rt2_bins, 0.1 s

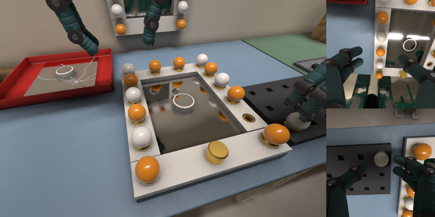R 308 -294 79, -1 0 -100, -11 99 0, 46, tips 0 -32 145, 12 31 147, -12 31 146. L 406 14 172, 0 0 -100, 12 -99 0, 64, tips 0 41 145, 12 -40 146, -12 -40 146. Base. Head -9 46. Camera 187 -13 242, 69 -11 -72, -16 -99 0

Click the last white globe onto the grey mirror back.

0 129 127 122 128 128 128 162 128 128 128 128 128 128 128 128 128 128 128 128 128 128 128 125 128 128 128 128 128 128 128 128 128 128 128 128 128 128
